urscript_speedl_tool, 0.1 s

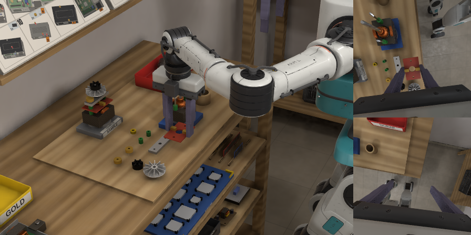R 283 750 1736, 0 100 0, 46 0 89, 128. L -15 867 1304, -1 100 1, 87 1 -50, 51. Base. Camera 955, -1 54 84, 100 3 0

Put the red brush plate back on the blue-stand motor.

speedl(in_tool([0.000, 0.000, 0.000, 0.00, 0.00, 0.00]), a=5) # right
rq_move(0) # right
speedl(in_tool([0.073, -0.042, -0.194, 0.00, 0.00, 0.00]), a=5) # left
rq_move(172) # left
set_base([0.000, 0.000, 0.00])
